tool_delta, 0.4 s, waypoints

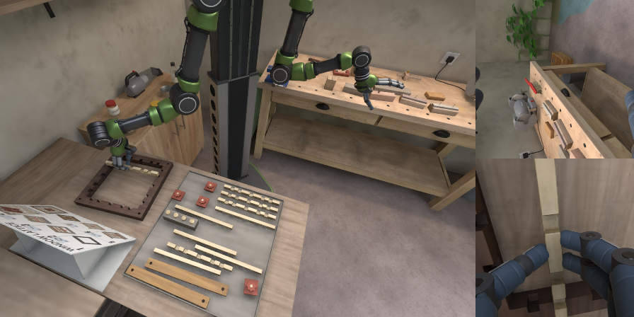R -491 822 661, -3 99 -14, -22 -15 -96, 7, tips 0 -13 144, 12 12 146, -12 12 146. L 710 565 904, 87 42 -27, -40 91 13, 126, tips 0 75 145, 12 -74 147, -12 -74 147. Base. Camera 882, 3 75 66, 100 -4 0

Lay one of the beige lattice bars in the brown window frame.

R502500507502502500493t500527485i500477489m500477488 L500500500i500500500m500500500 B500500500
